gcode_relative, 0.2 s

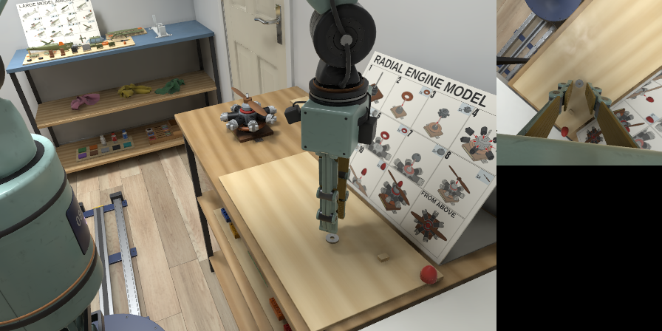R 609 -270 874, 0 0 -100, 77 64 0, 35. Camera 292 -753 1353, 26 80 -53, 93 -36 -9

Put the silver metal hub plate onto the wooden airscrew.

G91 G1 X0.8 Y-0.5 Z-16.0
